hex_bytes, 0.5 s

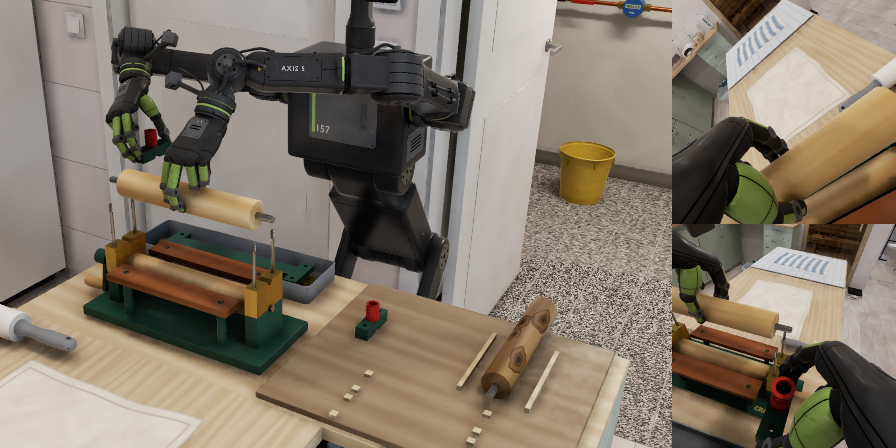R -336 528 1448, 44 87 -24, -47 0 -88, 74, tips 15 3 124, 24 92 125, 7 92 125, -10 43 56, -22 42 51. L -233 541 1240, 0 100 -1, 47 0 88, 42, tips 15 -18 125, 23 -75 125, 6 -75 125, -10 -43 56, -22 -41 51. Base. Camera 1648, 1 42 91, 100 -3 0

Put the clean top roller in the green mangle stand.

806801802800800800618800800800800800800800800800800800800800800800815801B97800800800B7A800800800800800800800800800800800800800800800800800800
